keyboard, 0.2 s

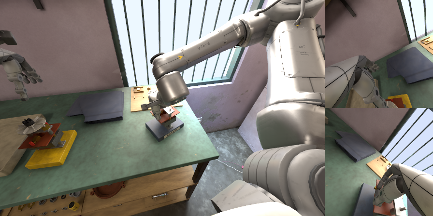R -29 388 399, -2 100 4, -38 -4 93, 0, tips 18 41 122, 19 60 123, 7 48 68, -11 47 60. L -445 221 365, 0 100 0, 46 0 -89, 104, tips 9 10 133, 25 -112 135, 6 -113 135, -11 -113 131. Base. Head -27 41. Camera 496, 0 65 76, 100 0 0

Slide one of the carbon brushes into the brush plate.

R> d3 s1 q5 thumb -1 1 0
